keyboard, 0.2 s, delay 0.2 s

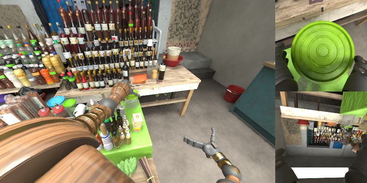R 404 646 394, -26 5 96, -95 18 -26, 126, tips 0 -103 125, 23 101 129, 0 101 129, -23 101 129. L -73 672 816, 11 88 46, 97 0 -24, 126, tips 0 97 130, 23 -97 132, 0 -97 132, -23 -97 132. Camera 806, 0 61 79, 100 0 0

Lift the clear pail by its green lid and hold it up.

L> thumb 0 8 -6 index 0 9 6 middle 0 3 1 ring 0 9 6
